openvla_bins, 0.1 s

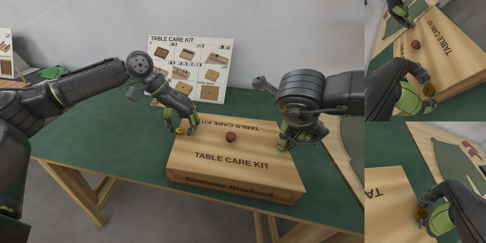R 298 64 445, 1 78 63, 91 -27 33, 19, tips 12 25 124, 24 58 126, 7 60 126, -10 43 56, -22 42 51. L -5 26 497, 2 78 63, -99 -7 12, 42, tips 16 -18 125, 24 -75 126, 6 -75 125, -10 -41 66, -21 -40 59. Base. Camera 416, 0 -78 -62

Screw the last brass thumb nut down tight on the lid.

128 128 128 128 136 135 9 128 128 128 128 128 128 128 128 128 128 128 128 128 128 128 128 128 128 128 128 128 116 128 128 128 128 128 128 128 128 128 128 128 128 128 128 128 128 128 128
